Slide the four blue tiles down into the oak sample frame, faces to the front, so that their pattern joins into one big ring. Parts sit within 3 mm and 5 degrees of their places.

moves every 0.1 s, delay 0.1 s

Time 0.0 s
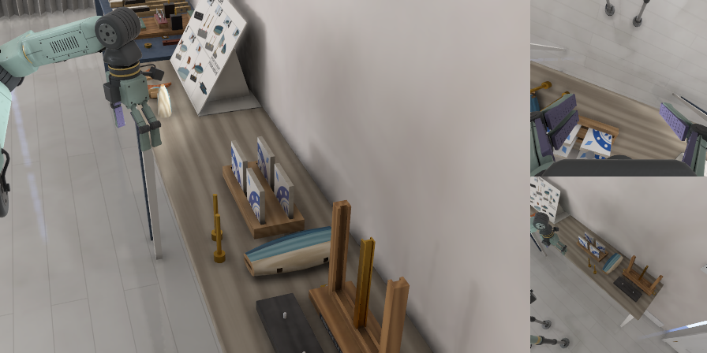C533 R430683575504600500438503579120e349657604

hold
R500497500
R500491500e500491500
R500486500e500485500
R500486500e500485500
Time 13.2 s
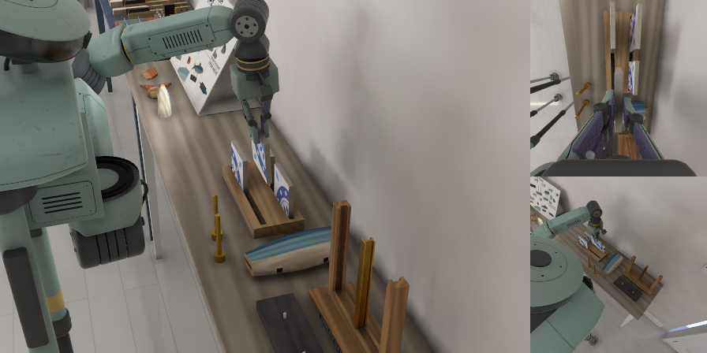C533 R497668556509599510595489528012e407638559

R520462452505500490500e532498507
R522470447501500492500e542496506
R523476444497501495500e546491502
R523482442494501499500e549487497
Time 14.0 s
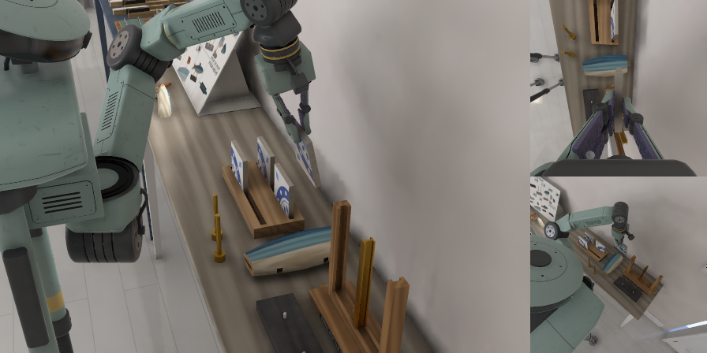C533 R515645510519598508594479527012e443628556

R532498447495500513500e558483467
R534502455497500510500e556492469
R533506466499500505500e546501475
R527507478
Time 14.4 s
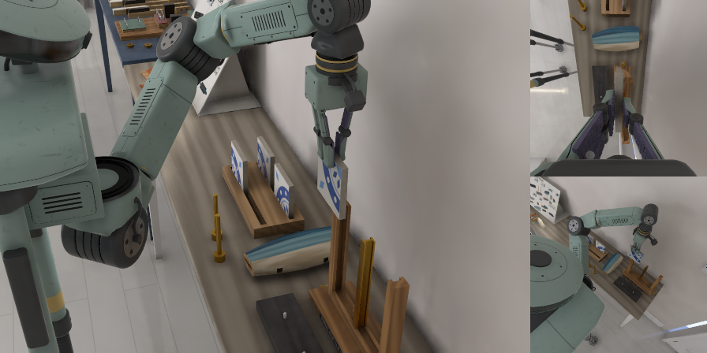C533 R528644487501600501596499528012e468621543

R517506489
R508503496
R503501500
hold
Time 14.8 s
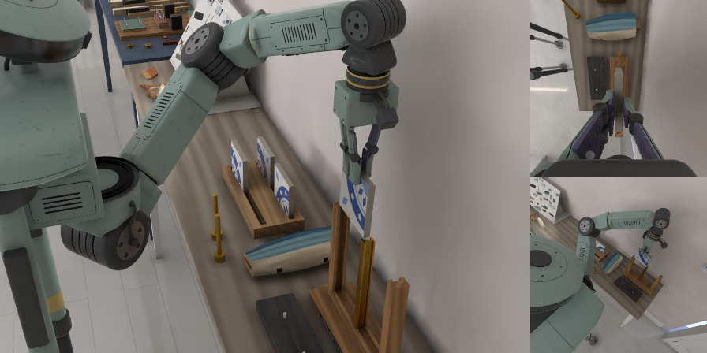C533 R536646480499600501596500528012e477622537

hold
hold
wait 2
R499499501
hold
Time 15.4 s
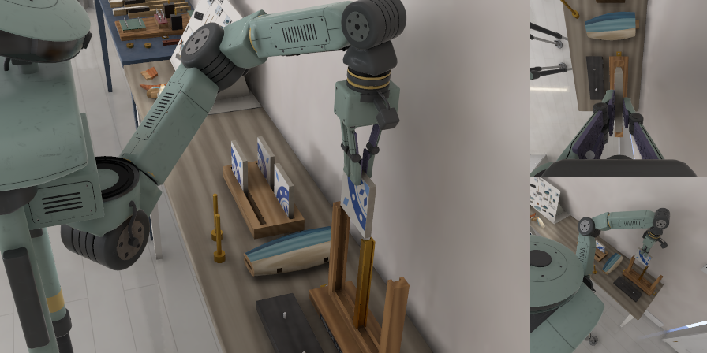C533 R536647481500600501596500528012e477622537

hold
hold
R501500500
R501501500
R500504500
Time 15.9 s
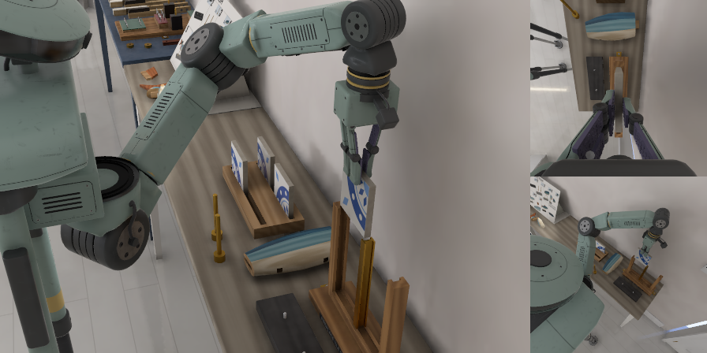C533 R536647481500600501596500528012e477622537

R499507500
R500505500
hold
hold
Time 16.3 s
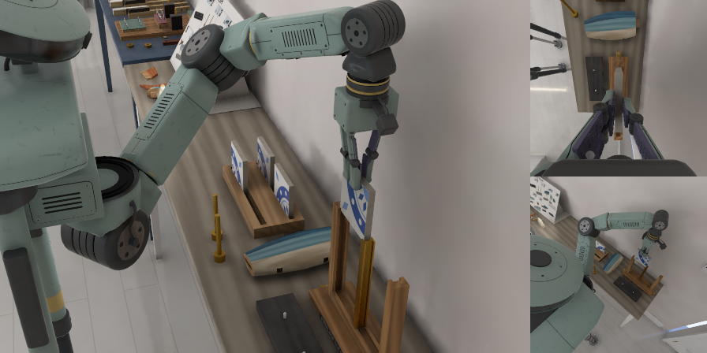C533 R536649481500600501596500528012e477623538

hold
R500507500
R500519500
R500534500
R500545500
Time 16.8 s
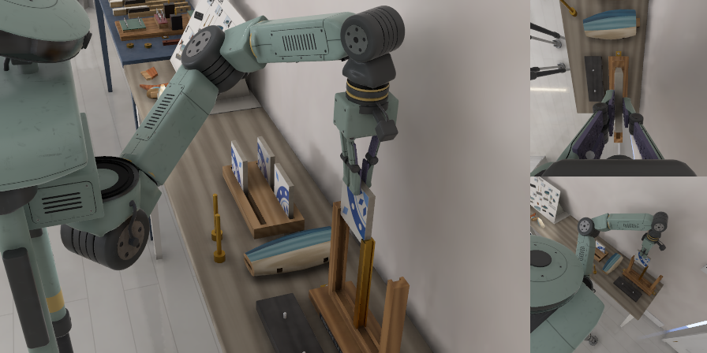C533 R536653481500600501596500528012e477625540

R500552500
R500552500
R500551500
R500549500
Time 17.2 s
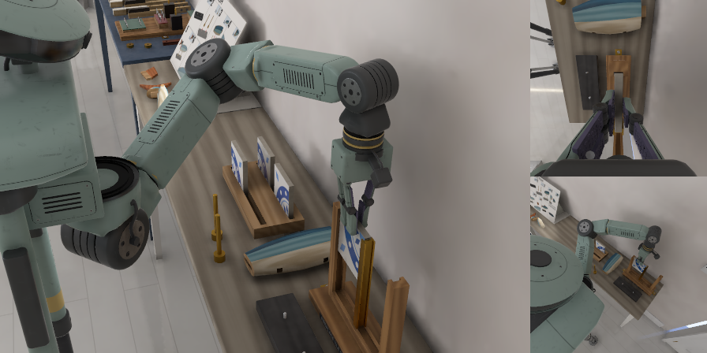C533 R536674481500600501596500528012e477634546

R499540500
R500532500
R500521500
R500513500
